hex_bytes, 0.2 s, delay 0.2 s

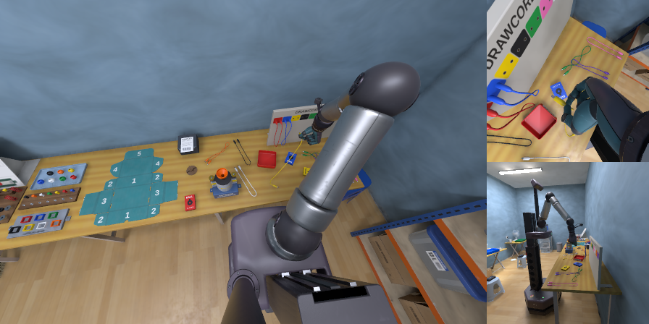R 303 675 546, -60 80 11, 80 58 13, 0, tips 18 40 107, 19 51 108, 7 46 61, -10 44 54, -22 43 50. Base. Camera 902, 0 86 51, 100 0 0

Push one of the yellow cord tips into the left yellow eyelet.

800800800800800800FFF800800800800800800800800800800800800800800800800800800
